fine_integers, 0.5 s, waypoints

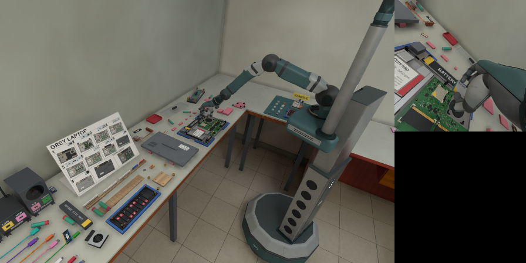R 697 272 891, 5 2 -100, 93 37 6, 18, tips 17 23 107, 17 69 108, 6 44 66. Base. Camera -342 1195 1737, 63 -52 -58, -60 -79 5
69662,27200,89142,17389,25753,749,1842,1676,2320,10674,1694,6947,10755,617,4377,6617,0,0,0

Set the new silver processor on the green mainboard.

69009,29082,84108,17186,25379,2364,1533,1576,2420,10574,1719,6640,10648,617,4376,6627,-2,0,-1
